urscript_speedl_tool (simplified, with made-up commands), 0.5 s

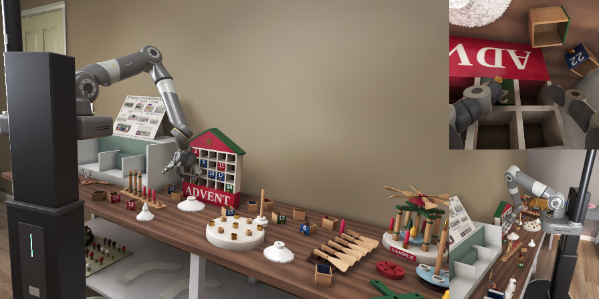R -171 390 1445, 6 87 49, -93 -14 35, 52, tips 0 -39 175, 30 124 157, 0 37 178, -30 125 157. Base. Camera 517, 1 16 99, 100 -5 0

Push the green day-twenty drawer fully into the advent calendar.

speedl(in_tool([0.065, 0.024, -0.053, -0.01, 0.06, -0.01]), a=5)
rq_move(151)
set_thumb([0.000, -0.009, 0.001])
set_index([0.000, 0.000, 0.000])
set_middle([0.000, 0.008, 0.000])
set_ring([0.000, 0.000, 0.000])
set_base([0.000, 0.000, 0.000])
